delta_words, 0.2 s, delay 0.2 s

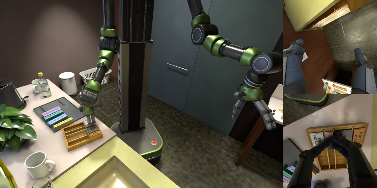R -269 660 677, 0 100 -2, 54 -2 -84, 4, tips 0 -9 145, 12 12 147, -12 12 147. L 470 406 468, 17 88 -45, -31 48 82, 126, tips 0 75 145, 12 -74 147, -12 -74 147. Base. Camera 711, 3 54 84, 100 -6 0

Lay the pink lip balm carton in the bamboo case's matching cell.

R left 1 down 4 tipaway 0 close 4t500499499i500499499m500500499 L right 0 tipaway 0 B500500500
